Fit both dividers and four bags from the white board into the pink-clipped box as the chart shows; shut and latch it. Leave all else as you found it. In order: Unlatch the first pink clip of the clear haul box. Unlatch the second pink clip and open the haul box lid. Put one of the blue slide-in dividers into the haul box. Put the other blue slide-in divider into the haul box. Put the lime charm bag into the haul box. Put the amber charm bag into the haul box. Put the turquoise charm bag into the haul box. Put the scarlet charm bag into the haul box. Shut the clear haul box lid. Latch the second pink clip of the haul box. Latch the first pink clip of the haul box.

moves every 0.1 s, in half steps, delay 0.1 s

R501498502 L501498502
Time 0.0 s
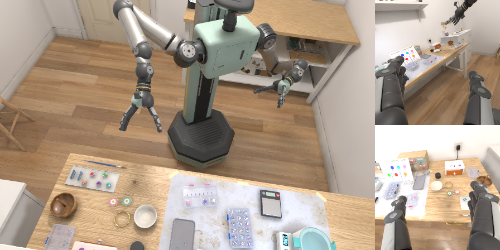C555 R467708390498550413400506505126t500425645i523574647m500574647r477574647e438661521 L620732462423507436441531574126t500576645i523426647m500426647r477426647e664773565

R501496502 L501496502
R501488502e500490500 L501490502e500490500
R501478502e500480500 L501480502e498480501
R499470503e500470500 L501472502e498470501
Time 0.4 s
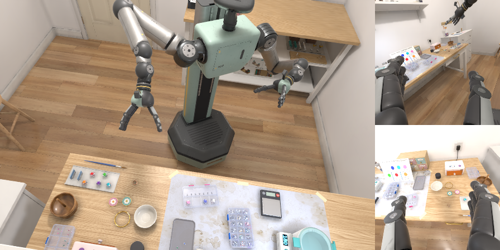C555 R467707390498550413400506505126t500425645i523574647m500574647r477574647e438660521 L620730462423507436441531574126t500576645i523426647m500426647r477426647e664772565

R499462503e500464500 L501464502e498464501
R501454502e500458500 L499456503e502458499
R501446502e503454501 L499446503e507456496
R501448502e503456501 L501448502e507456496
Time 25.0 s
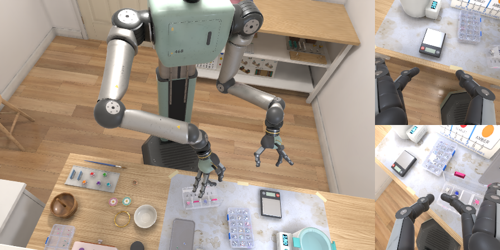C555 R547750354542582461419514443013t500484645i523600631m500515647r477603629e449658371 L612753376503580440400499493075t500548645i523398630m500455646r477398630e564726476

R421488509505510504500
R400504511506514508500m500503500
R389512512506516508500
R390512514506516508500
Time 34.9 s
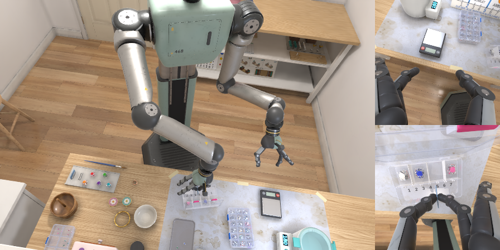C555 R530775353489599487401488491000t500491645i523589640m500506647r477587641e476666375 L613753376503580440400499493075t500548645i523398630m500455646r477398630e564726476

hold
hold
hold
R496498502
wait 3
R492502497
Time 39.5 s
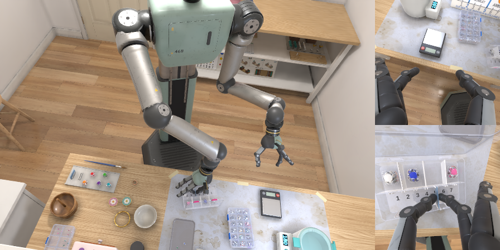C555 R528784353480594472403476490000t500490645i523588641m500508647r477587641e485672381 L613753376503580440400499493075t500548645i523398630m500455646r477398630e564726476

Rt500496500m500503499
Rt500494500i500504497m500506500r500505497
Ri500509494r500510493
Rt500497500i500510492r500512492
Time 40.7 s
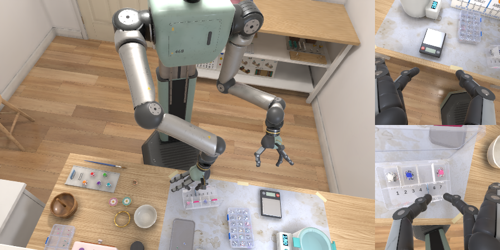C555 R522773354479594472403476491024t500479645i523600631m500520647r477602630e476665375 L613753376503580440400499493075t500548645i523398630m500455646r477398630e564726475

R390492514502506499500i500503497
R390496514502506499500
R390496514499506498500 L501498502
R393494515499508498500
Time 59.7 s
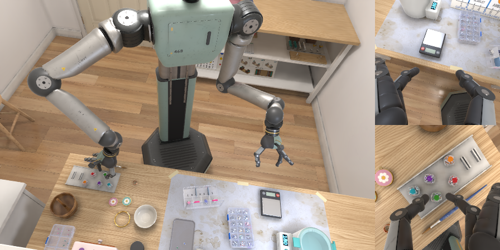C555 R418779372468592478425490565033t500474645i523602629m500524647r477602629e390657399 L612753376504579439400500493075t500548645i523398630m500455646r477398630e564726476

hold
R501498502
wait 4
R504498503
R505498502
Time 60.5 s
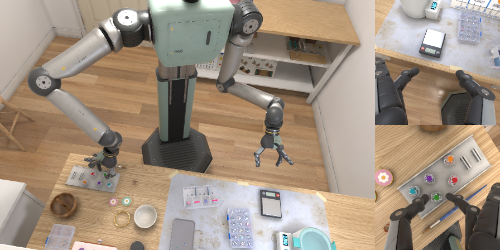C555 R418779372468592478425490565033t500474645i523602629m500524647r477602629e390657399 L612753376504579439400500493075t500548645i523398630m500455646r477398630e564726476

hold
hold
hold
R502500504
R505504504
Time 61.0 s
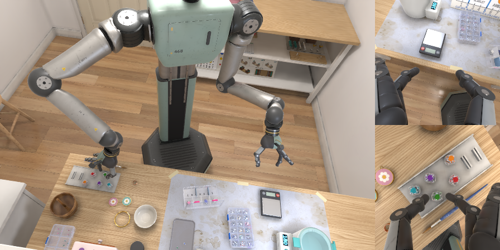C555 R419779372468592478425490565033t500474645i523602629m500524647r477602629e390657399 L612753376504579439400500493075t500548645i523398630m500455646r477398630e564726476

R505508504
R504508503
R504508503
R504510503
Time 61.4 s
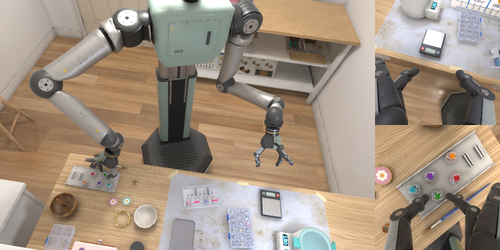C555 R420781372468592478425490565033t500474645i523602629m500524647r477602629e391658398 L612753376504579439400500493075t500548645i523398630m500455646r477398630e564726476

R501510502
R501510502
R501508502
R501508502
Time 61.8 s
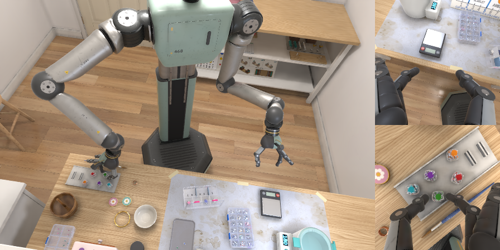C555 R420784372468592478425490565033t500474645i523602629m500524647r477602629e392659398 L612753376504579439400500493075t500548645i523398630m500455646r477398630e564726476

R501510502
R499498503
hold
Rt500499500
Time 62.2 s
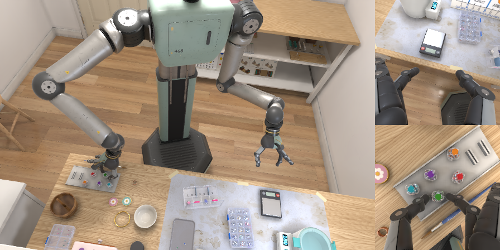C555 R420784372469592478425490565032t500474645i523602629m500524647r477602629e393660398 L612753376504579439400500493075t500548645i523398630m500455646r477398630e564726476

R501498502
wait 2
R501496502
Rt500502500m500497500
Rt500505500m500494500
hold
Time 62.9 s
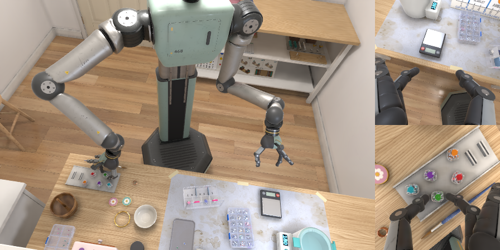C555 R420784372468592478425490565031t500474645i523602629m500523647r477602629e392660398 L612753376504579439400500493075t500548645i523398630m500455646r477398630e564726476

Rt500505500m500494499
Rt500505500m500494499
Rt500502499m500495498
R501496502t500503499i500497502m500494498r500495504
R501486502i500496503r500494505
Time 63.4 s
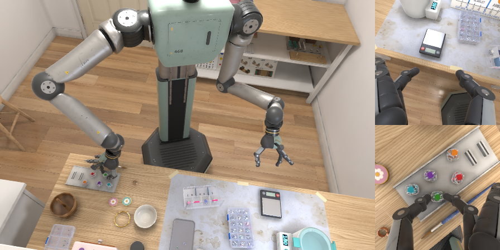C555 R420784372468592478425490565022t500479645i523602629m500519647r477602629e392660398 L612753376504579439400500493075t500548645i523398630m500455646r477398630e564726476

R501474502t500504499i500496504m500494499r500494505
R502456504i500494505r500494505
R502446504
R499462503
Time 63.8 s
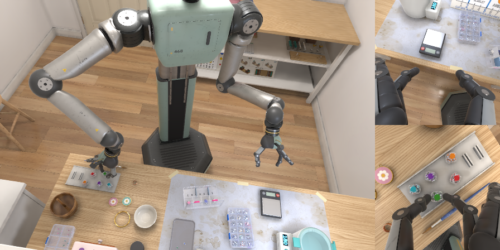C555 R420779372469592478425490565022t500478645i523598633m500518647r477596635e390657399 L612753376504579439400500493075t500548645i523398630m500455646r477398630e564726476

hold
hold
hold
hold
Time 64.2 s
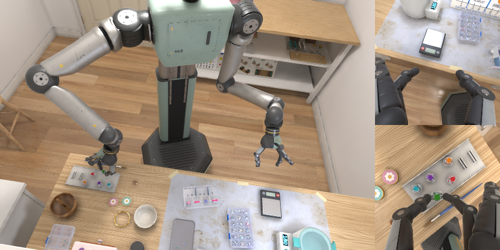C555 R420774372468592478425490565021t500479645i523594636m500518647r477593637e389655400 L612753376504579439400500493075t500548645i523398630m500455646r477398630e564726476

R525486501500496500500
R553474497500492500500
R581478492500488500500
R598490490500484500500
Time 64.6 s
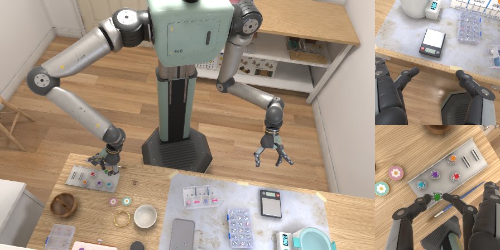C555 R425771372469592477423490563021t500479645i523594637m500518647r477593637e391655398 L612753376504579439400500493075t500548645i523398630m500455646r477398630e564726476

R609494489500482500500e585518433
R607494489501482502500
R607494489500482500500
R608494491500482500500
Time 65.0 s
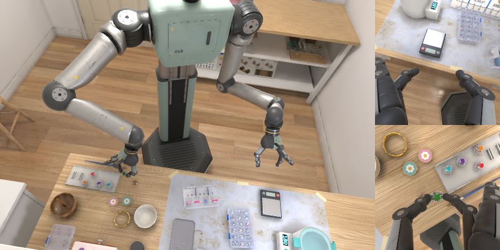C555 R447770369472592473415490552021t500479645i523594637m500518647r477593637e408659385 L612753376504579439400500493075t500548645i523398630m500455646r477398630e564726476

R607494489500482500500e598512458
R609494488500482500500e608496457
R608494487500482500500e606492465
R607494489499482498500e603488473
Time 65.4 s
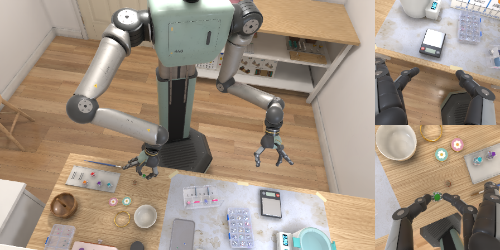C555 R470769366476592470409490540021t500479645i523594637m500518647r477593637e429661375 L612753376504579439400500493075t500548645i523398630m500455646r477398630e564726476

R605494490499482498500e604484480
R607492489499482498500e596492489
R606492488500482500500e587502498
R605494490500482500500e585504503
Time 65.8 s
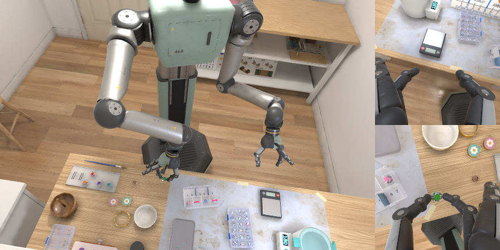C555 R494768363481592467404490528021t500479645i523594637m500518647r477593637e451659370 L612753376504579439400500493075t500548645i523398630m500455646r477398630e564726476

R604494489499482498500
R606494488499482498500
R604494489499482498500
R605494490499482498500
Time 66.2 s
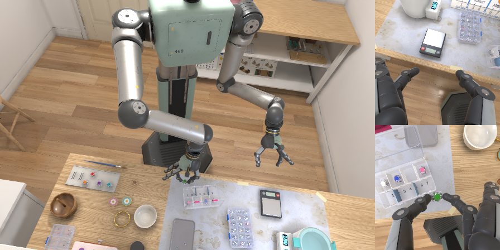C555 R517767360486592464402490515021t500479645i523594637m500518647r477593637e469660372 L613753376504579439400500493075t500548645i523398630m500455646r477398630e564726476

R603494489499482498500
R600496489499482498500
R580510490499486498500
R555528494499490498500e543528527
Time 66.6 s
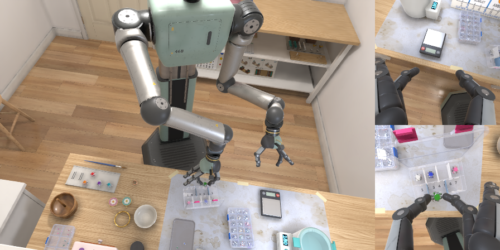C555 R540767357491592463400490501021t500479645i523594637m500518647r477593637e486660377 L613753376504579439400500493075t500548645i523398630m500455646r477398630e564726476

R529536499e525536523
R509534500499498498500e513528516
R498522501
hold
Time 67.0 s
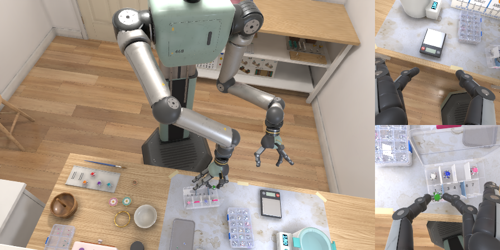C555 R549774356493592462400491497021t500479645i523594637m500518647r477593637e493666382 L613753376504579439400500493075t500548645i523398630m500455646r477398630e564726476

hold
hold
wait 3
R496498500
R494498501
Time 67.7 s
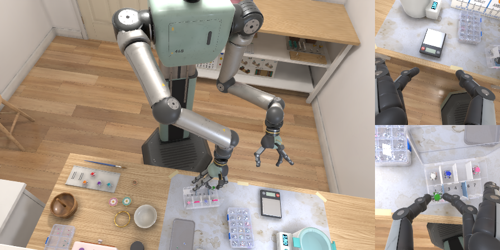C555 R549775356493592462400491496021t500479645i523594637m500518647r477593637e493666382 L613753376504579439400500493075t500548645i523398630m500455646r477398630e564726477

hold
hold
R498498501
R498500501
R500510500
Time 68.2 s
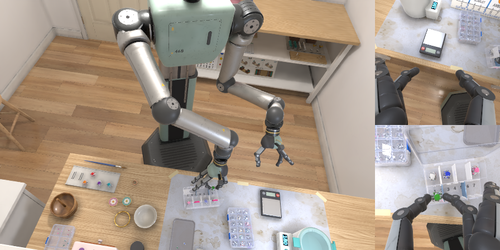C555 R548775356493592462400491497021t500479645i523594637m500518647r477593637e492666382 L613753376504579439400500493075t500548645i523398630m500455646r477398630e564726476

R501518502500502500500
R501518502
R499514503t500503499m500496498
Rt500501500m500499500
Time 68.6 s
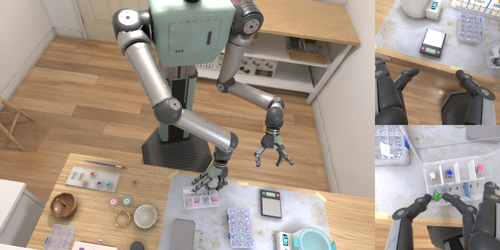C555 R549778355493592462400491497021t500479645i523594637m500518647r477593637e494669383 L613753376504579439400500493075t500548645i523398630m500455646r477398630e564726476

Rt500499500m500501500
R497494499
R498492501t500499500m500501500
Rt500498500
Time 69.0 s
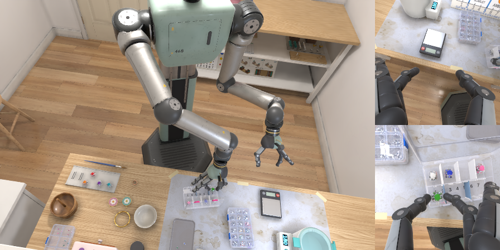C555 R549779355493592462400491497024t500477645i523594637m500520647r477593637e494669384 L613753376504579439400500493075t500548645i523398630m500455646r477398630e564726476

Rt500496500m500503500
Rt500495500i500503498m500506500r500503498
Ri500506495r500506495
Rt500499500i500507494m500503499r500507494
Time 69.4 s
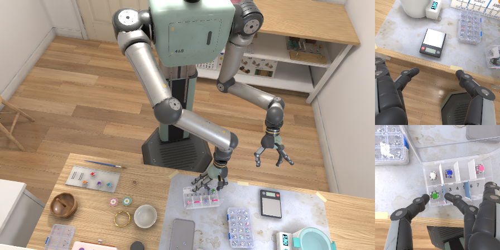C555 R549778356493592462400491497031t500474645i523595635m500523648r477595636e494669383 L613753376504579439400500493075t500548645i523398630m500455646r477398630e564726476

R496494500t500501500m500500499r500504496
R485472501500502500500r500503498
R468454503500504500500
R437462504500506500500r500504497
